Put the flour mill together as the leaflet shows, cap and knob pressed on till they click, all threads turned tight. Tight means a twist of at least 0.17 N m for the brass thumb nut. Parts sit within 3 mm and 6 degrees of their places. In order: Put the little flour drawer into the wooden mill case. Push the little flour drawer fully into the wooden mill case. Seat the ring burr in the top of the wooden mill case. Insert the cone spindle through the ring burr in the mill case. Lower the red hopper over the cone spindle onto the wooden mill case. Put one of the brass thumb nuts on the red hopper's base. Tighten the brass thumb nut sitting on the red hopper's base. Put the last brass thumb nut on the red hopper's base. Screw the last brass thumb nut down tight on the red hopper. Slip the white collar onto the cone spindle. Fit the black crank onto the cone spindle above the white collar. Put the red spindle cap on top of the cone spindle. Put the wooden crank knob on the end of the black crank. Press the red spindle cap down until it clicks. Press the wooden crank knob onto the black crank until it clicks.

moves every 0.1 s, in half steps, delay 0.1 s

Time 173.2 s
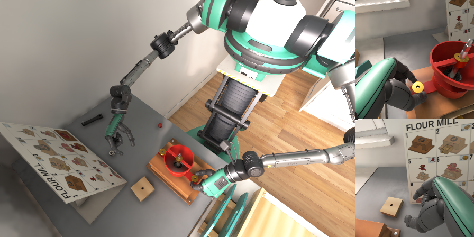C556 R456660321550571449428501431023t515520624i515573625m506543574r490540566l479539560e487624439 L524667294456583534562501578013t523472624i515434625m506455563r490457556l478458551e642603305

L502500502t496508500i500491500m500501506r500500503l500500503
Lt495506500i500491500m500500506r500501504l500501504
Lt495502500i500497500m500500506r500503505l501503504
Lm500500505r500503504l501502505
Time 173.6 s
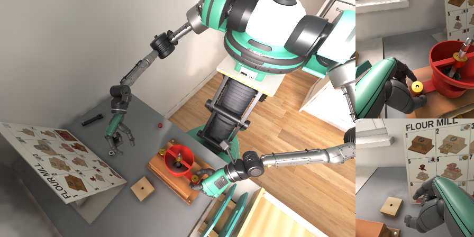C556 R456660321550571449428501431023t515520624i515573625m506543574r490540566l479539560e487624439 L524667294456583534563501578024t519480624i515426625m506456568r490458559l478459554e642603305

Lm500501504r500502504
Lm500500502r500500502
Lm500500502r500500502l500500502
Lm500500501
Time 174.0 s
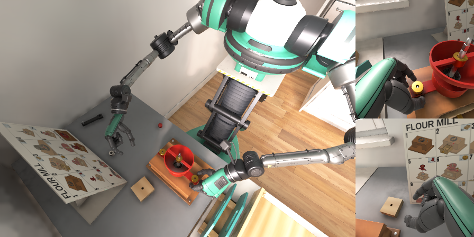C556 R456660321550571449428501431023t515520624i515573625m506543574r490540566l479539560e487624439 L524667294456583534563501578024t516480624i515426625m506457574r490460565l478461559e642603305

Lr500500502
Lr500499501e502514506
L498500500e507536518
L498500502e509550526
Le510552528
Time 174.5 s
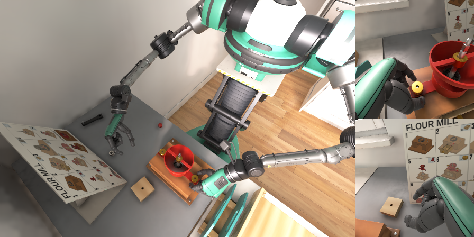C556 R456660321550571449428501431023t515520624i515573625m506543574r490540566l479539560e487624439 L524667294456583534563501578024t516480624i515426625m506457574r490460566l478461560e643606307

Le506552530
Le504554534
Le500554538
L498500502e494556542
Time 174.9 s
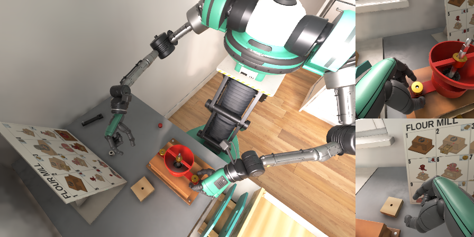C556 R456660321550571449428501431023t515520624i515573625m506543574r490540566l479539560e487624439 L524667294456583534563501578024t516480624i515426625m506457574r490460566l478461560e644617313

Le491554547
Le487554551
Le483552553
Le477552557
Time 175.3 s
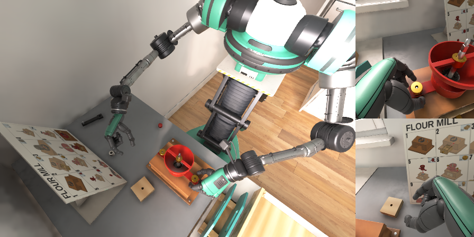C556 R456660321550571449428501431023t515520624i515573625m506543574r490540566l479539560e487624439 L524667294456583534562501578024t516480624i515426625m506457574r490460566l478461560e642629323

L498498502e469548562
Le471538554
L500498500500500500500
hold
